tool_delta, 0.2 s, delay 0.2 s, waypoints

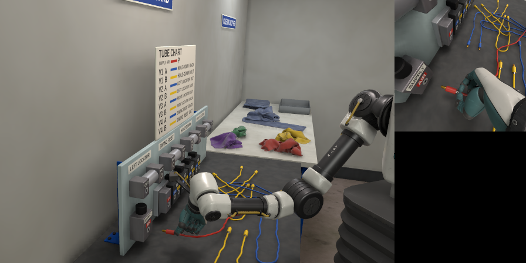R -42 611 977, -48 86 -17, 29 34 90, 0, tips 17 37 107, 19 53 109, 6 45 63, -10 43 56, -22 42 51. Base. Camera 1510, 1 26 96, 100 -3 0

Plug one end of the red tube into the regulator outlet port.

R513501509499502505501t504526480i506475478m500499501r500500500l500500500 B500500500
